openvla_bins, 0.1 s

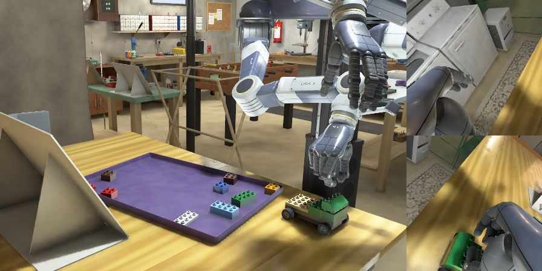R 297 113 896, 6 98 18, -73 17 -67, 9, tips 17 30 106, 18 64 108, 6 43 74, -10 40 66, -22 39 59. L 246 -70 719, -17 95 25, -19 -28 94, 96, tips 15 12 123, 21 -106 124, 4 -106 125, -13 -107 122, -28 -104 102. Base. Camera 1426, 1 -96 -27

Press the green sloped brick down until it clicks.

128 128 128 128 128 128 30 129 126 132 127 130 132 127 128 132 128 128 128 128 128 128 128 128 128 128 128 128 255 128 128 128 128 128 128 128 128 128 128 128 128 128 128 128 128 128 128
